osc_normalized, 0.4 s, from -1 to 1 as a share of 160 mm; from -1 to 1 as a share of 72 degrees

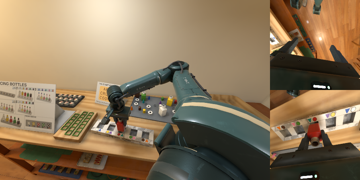R 371 -262 100, 5 -10 -99, 88 47 0, 39. L 316 156 280, 0 0 -100, 0 100 0, 110. Base. Head -48 31. Camera 90 -67 519, 57 -63 -52, -74 -67 0

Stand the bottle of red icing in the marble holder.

[-0.005, -0.005, -0.042, 0.000, 0.000, 0.000, 1.00, 0.000, 0.000, 0.000, 0.000, 0.000, 0.000, -1.00, 0.000, 0.000, 0.000, 0.000, 0.000]
